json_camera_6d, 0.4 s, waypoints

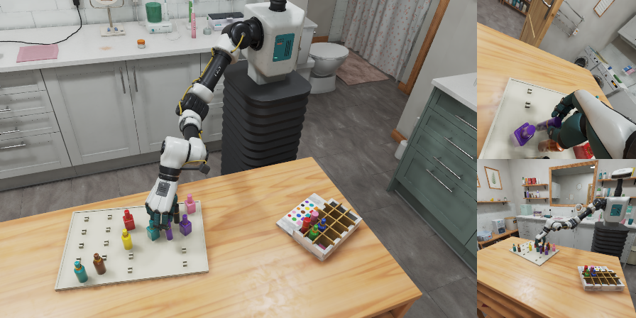R -214 191 1059, -7 78 62, -28 58 -77, 16, tips 16 32 124, 21 63 125, 4 63 125, -10 40 66, -22 39 59. Base. Camera 923, 6 -76 -64
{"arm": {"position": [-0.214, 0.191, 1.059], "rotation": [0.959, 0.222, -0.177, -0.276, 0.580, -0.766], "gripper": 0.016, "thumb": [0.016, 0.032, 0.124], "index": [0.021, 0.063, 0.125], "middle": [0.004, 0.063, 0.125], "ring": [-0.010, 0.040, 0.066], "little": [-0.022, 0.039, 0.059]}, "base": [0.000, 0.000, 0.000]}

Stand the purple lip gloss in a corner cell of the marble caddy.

{"arm": {"position": [-0.212, 0.185, 1.054], "rotation": [0.961, 0.217, -0.170, -0.267, 0.583, -0.767], "gripper": 0.001, "thumb": [0.016, 0.037, 0.123], "index": [0.021, 0.058, 0.124], "middle": [0.003, 0.061, 0.124], "ring": [-0.010, 0.040, 0.065], "little": [-0.021, 0.039, 0.058]}, "base": [0.000, 0.000, 0.000]}
